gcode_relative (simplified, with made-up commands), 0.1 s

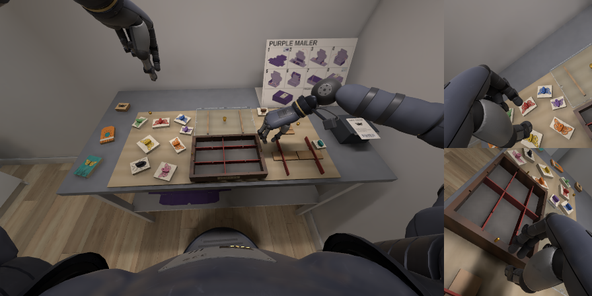R 465 -208 84, 0 6 -100, 3 100 6, 16, tips 16 31 124, 24 63 125, 6 63 125, -10 40 66, -21 40 59. L 481 129 348, 0 0 -100, -100 0 0, 14, tips 15 -26 124, 15 -66 126, 6 -44 74, -10 -40 66, -21 -39 60. Base. Camera 123 -5 521, 58 -4 -81, -6 -100 0

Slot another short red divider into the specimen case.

T1 G91 G1 X-5.9 Y-24.7 Z-1.9 A-0.4 B0.0 C-0.2 S16.1
T2 G91 G1 X0.0 Y0.0 Z0.0 A0.0 B0.0 C0.0 S14.1
